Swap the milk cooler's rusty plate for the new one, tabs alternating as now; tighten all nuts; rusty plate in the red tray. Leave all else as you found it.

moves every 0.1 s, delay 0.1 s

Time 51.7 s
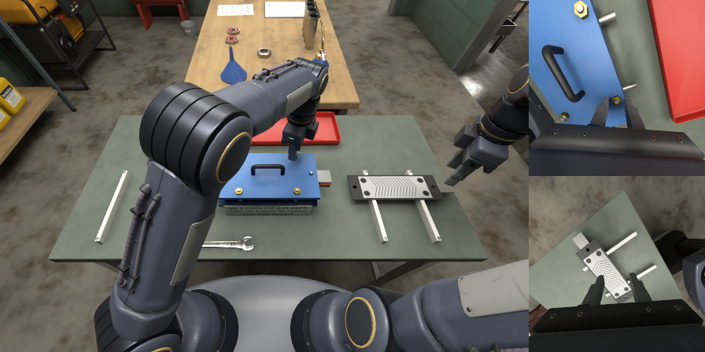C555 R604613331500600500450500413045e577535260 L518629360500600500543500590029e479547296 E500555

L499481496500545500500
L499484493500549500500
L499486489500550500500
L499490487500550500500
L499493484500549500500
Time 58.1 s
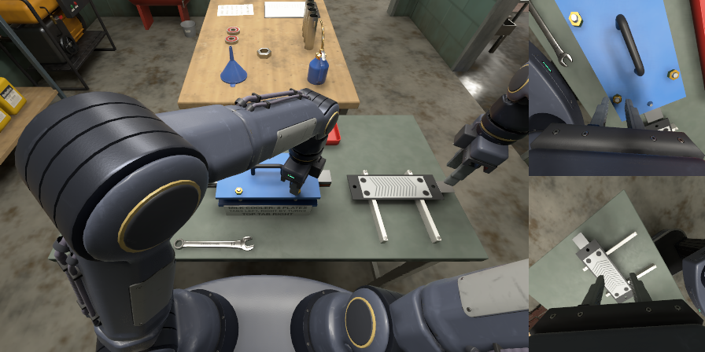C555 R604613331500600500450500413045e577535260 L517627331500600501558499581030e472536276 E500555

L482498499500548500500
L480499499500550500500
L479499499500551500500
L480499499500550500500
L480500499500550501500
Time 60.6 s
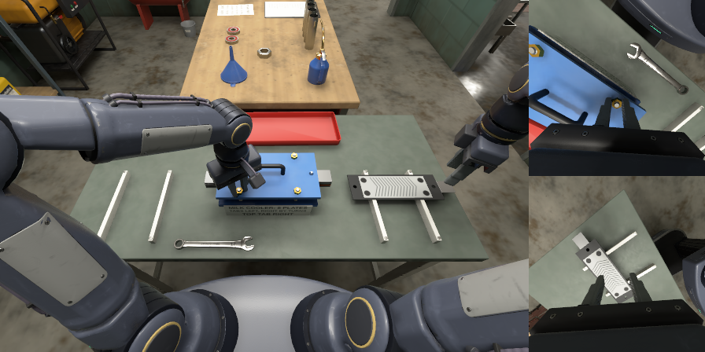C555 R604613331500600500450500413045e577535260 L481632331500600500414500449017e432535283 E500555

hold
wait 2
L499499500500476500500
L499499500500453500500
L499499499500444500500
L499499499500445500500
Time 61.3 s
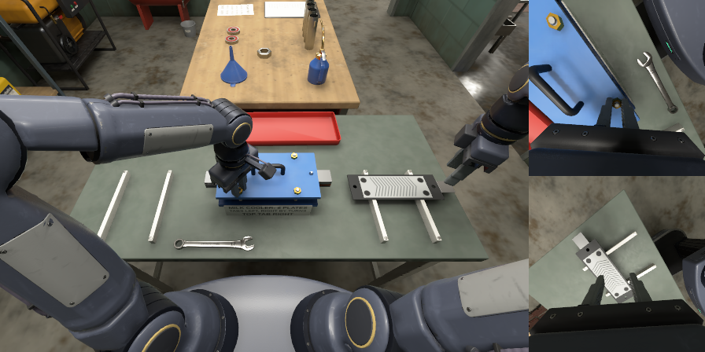C555 R604613331500600500450500413045e577535260 L481632331500600500445500416016e433535283 E500555

L499499499500445500500e510497494
L499499499500444500500
L499499499500444499500
L499499499500444499500
L499499499500444500500
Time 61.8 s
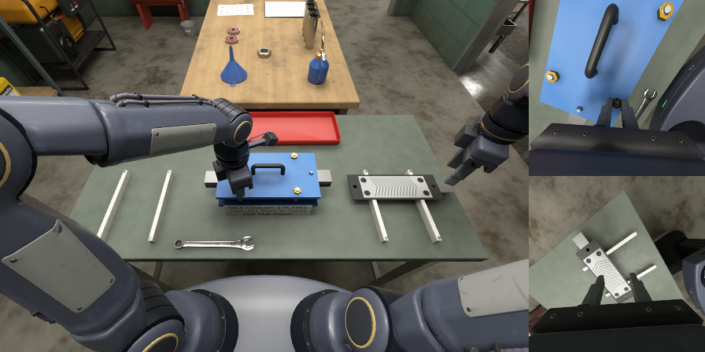C555 R604613331500600500450500413045e577535260 L481632331500600500544500410016e437533280 E500555

L499499499500444500500
L499499499500444500500
L499499499500444500500
L499499499500444500500
L499499499500444500500
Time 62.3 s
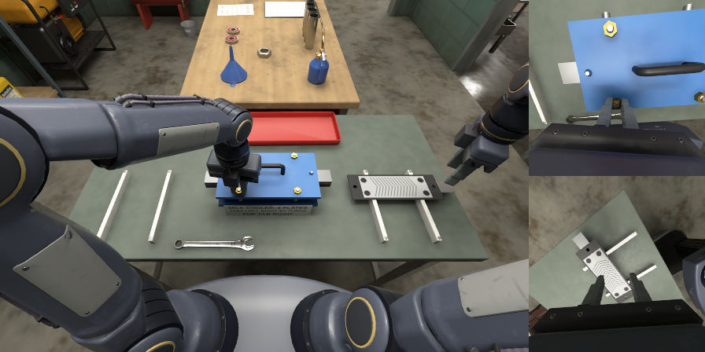C555 R604613331500600500450500413045e577535260 L481632331500600500600500494016e441532277 E500555

L499499499500444500500e512497493
L499499499500445500500
L499499499500444500500
L500499499501449500500
L500499499501468500500
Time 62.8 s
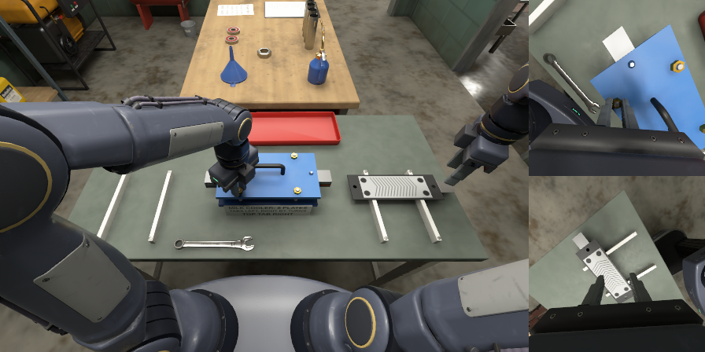C555 R604613331500600500450500413045e577535260 L481632331500600500556500583016e447531274 E500555

hold
L500499499500498500500
hold
hold
L500499499500500499512
hold
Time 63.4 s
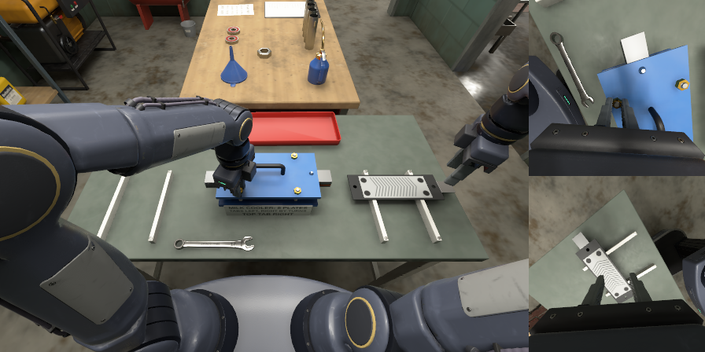C555 R604613331500600500450500413045e577535260 L481632331500600500539500592016e449531273 E500555

hold
hold
hold
hold
L498500499500504500500
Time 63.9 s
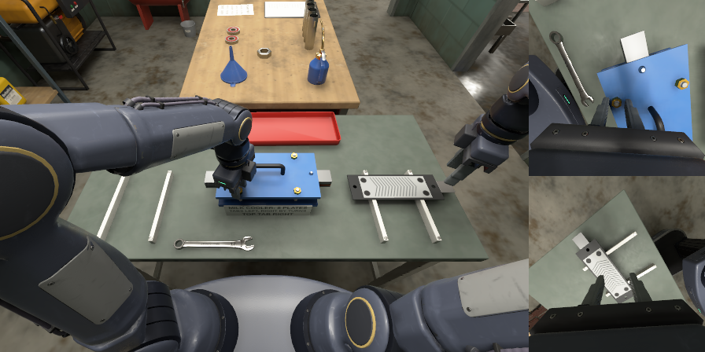C555 R604613331500600500450500413045e577535260 L481632331500600500539500592028e449531273 E500555

L499500499500522500500
L499500499500541500500
L499500499501550500500
L499500499501552500500
L499499499500552500500
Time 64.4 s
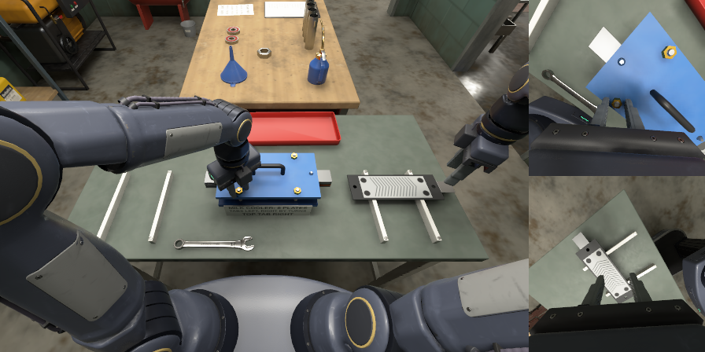C555 R604613331500600500450500413045e577535260 L481632331500600500585500553028e445532275 E500555

L499499499500552500500
L499500499500552500500
L499500499500553500500
L500499499500553500500
L500499500501552500500
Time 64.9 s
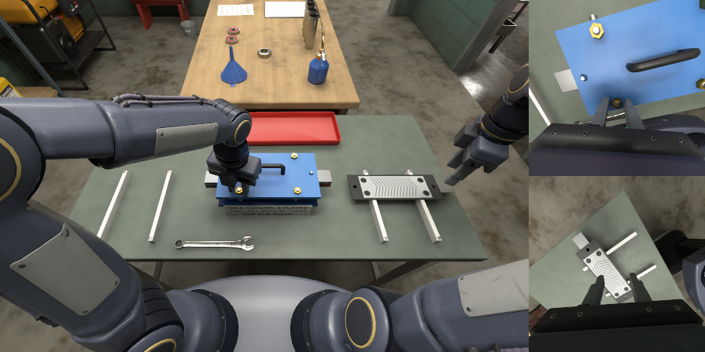C555 R604613331500600500450500413045e577535260 L481632331500600500591500459028e440533278 E500555

L500500499501552500500e496501503
L499500499500551500500
L499499499500552500500
L499499499500552500500
L499500499501552500500
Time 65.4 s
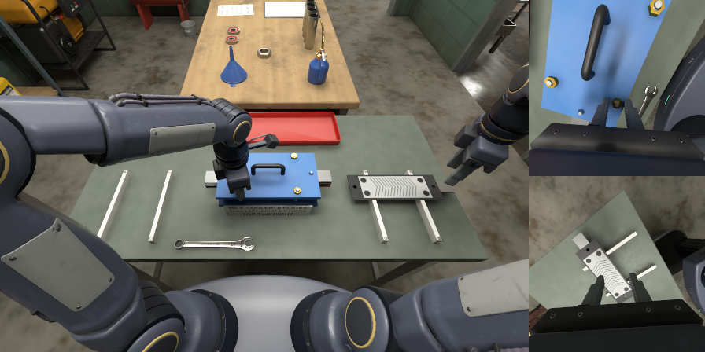C555 R604613331500600500450500413045e577535260 L481632331500600500517500401028e436534280 E500555

L500500499501549500500
L500499499500530500500
hold
L499500499500501500500
hold
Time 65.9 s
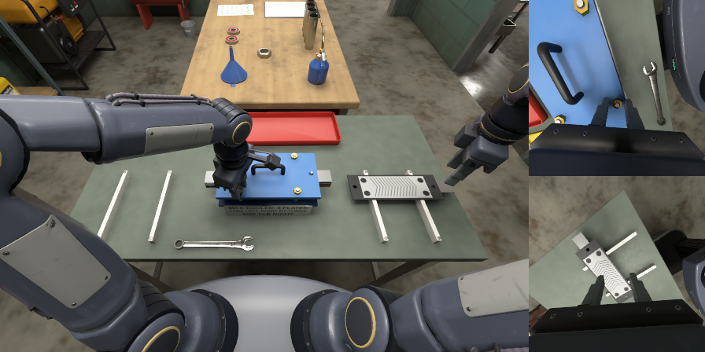C555 R604613331500600500450500413045e577535260 L481632331500600500461500408028e434534282 E500555

hold
L498499496
L496499494
L490499496
L484500499
L483500492500500501500
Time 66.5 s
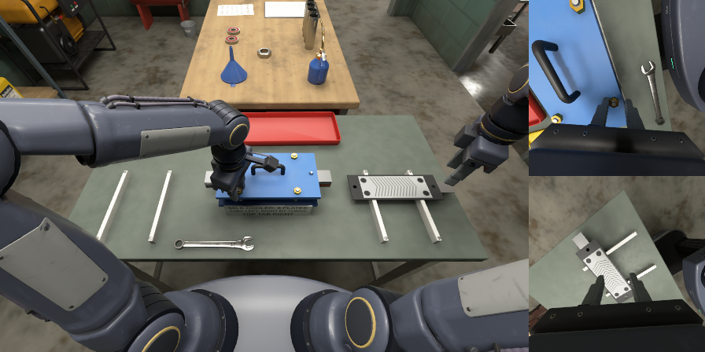C555 R604613331500600500450500413045e577535260 L479632330501600500461501408028e432534280 E500555

L487500482
L500500478
L512500483
L520500490
L521501496
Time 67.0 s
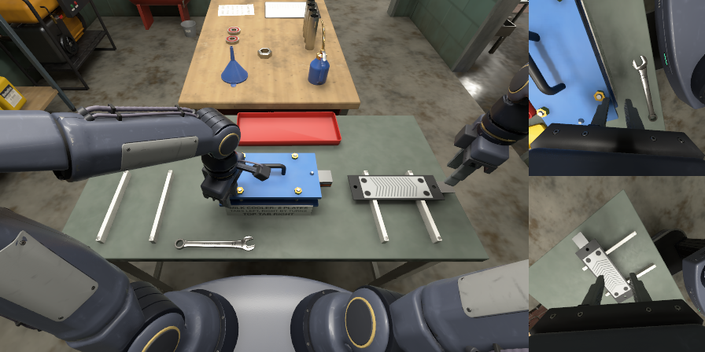C555 R604613331500600500450500413045e577535260 L477632324500600501462501408028e430533276 E500555

L516501506
L512501516
L498501519
L487501515
L478500510
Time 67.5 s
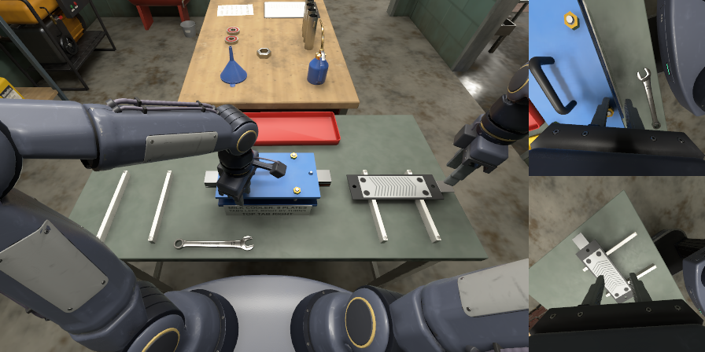C555 R604613331500600500450500413045e576535261 L483632327500600500461500408028e433534281 E500555

L477500502
L482500492
L488500482
L500500479
L512500484
